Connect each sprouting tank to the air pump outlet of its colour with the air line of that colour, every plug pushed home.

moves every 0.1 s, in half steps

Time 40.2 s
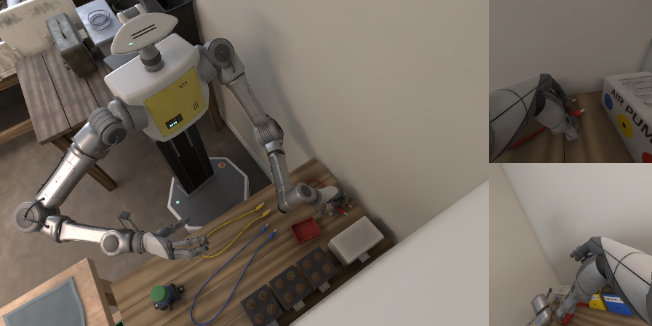C560 R445708319582528550557460428104t509490633i525612635m507613635r489613631e308718337 L574788360543585470427512432009t517467622i519432622m507453580r489456571e504759440

L516522502t500498500i500502500r500500501
L508516503t500492498i501508498m500500499r500500498
L502510501t500500501i500500501m500500501r500501500
L496506495496502502500t500501501r500500501
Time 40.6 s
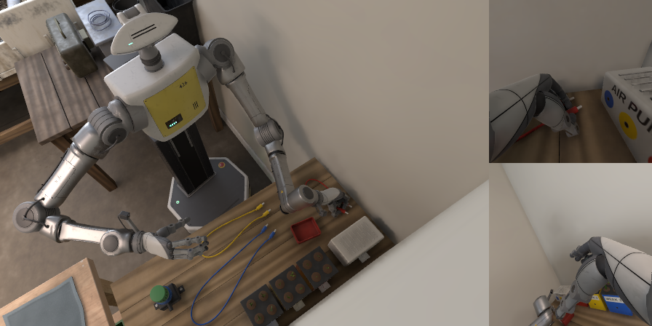C560 R445708319582527550557460428104t509490633i525612635m507613635r489613631e308718337 L575790360543585469427512433003t517464621i519434623m507453579r489457571e504758440

L493504490493502507500t499504501i499495502r500500501
L493506493489500512500t499505501i499497501
L495508497487500515500
L497506500490500510500t499506502
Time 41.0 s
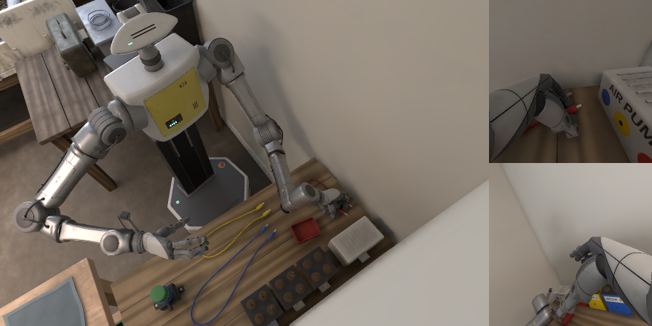C560 R445708319582527550557460428104t509490633i525612635m507613635r489613631e308718337 L574791358536585463426501432008t517466622i518430624m507453580r489457571e504759440

L499506502
hold
Lt500499500i500502499
Lt500496499i500505498m500500497r500500498
